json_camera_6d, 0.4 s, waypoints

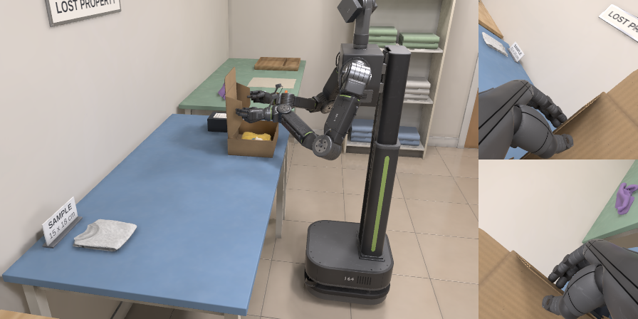R 45 -326 2102, -96 12 -24, -27 -40 88, 17, tips 12 23 104, 18 52 107, 5 53 105, -9 36 48, -18 34 44. L 4 -229 1896, -81 -25 54, 59 -35 73, 16, tips 11 -25 105, 16 -54 107, 6 -54 105, -8 -34 48, -18 -34 43. Base. Camera 821, -1 -91 -42
{"right": {"position": [0.045, -0.326, 2.102], "rotation": [-0.010, -0.907, -0.421, -0.266, -0.403, 0.876], "gripper": 0.017, "thumb": [0.012, 0.023, 0.104], "index": [0.018, 0.052, 0.107], "middle": [0.005, 0.053, 0.105], "ring": [-0.009, 0.036, 0.048], "little": [-0.018, 0.034, 0.044]}, "left": {"position": [0.004, -0.229, 1.896], "rotation": [-0.008, -0.904, -0.427, 0.589, -0.349, 0.729], "gripper": 0.016, "thumb": [0.011, -0.025, 0.105], "index": [0.016, -0.054, 0.107], "middle": [0.006, -0.054, 0.105], "ring": [-0.008, -0.034, 0.048], "little": [-0.018, -0.034, 0.043]}, "base": [0.000, 0.000, 0.000]}

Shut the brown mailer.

{"right": {"position": [0.047, -0.321, 2.091], "rotation": [-0.008, -0.907, -0.422, -0.369, -0.389, 0.844], "gripper": 0.044, "thumb": [0.013, 0.015, 0.105], "index": [0.019, 0.071, 0.101], "middle": [0.005, 0.071, 0.103], "ring": [-0.009, 0.034, 0.054], "little": [-0.018, 0.032, 0.048]}, "left": {"position": [0.010, -0.233, 1.905], "rotation": [-0.011, -0.905, -0.426, 0.672, -0.322, 0.667], "gripper": 0.040, "thumb": [0.012, -0.015, 0.105], "index": [0.020, -0.070, 0.103], "middle": [0.005, -0.065, 0.105], "ring": [-0.008, -0.034, 0.053], "little": [-0.017, -0.033, 0.049]}, "base": [0.000, 0.000, 0.000]}
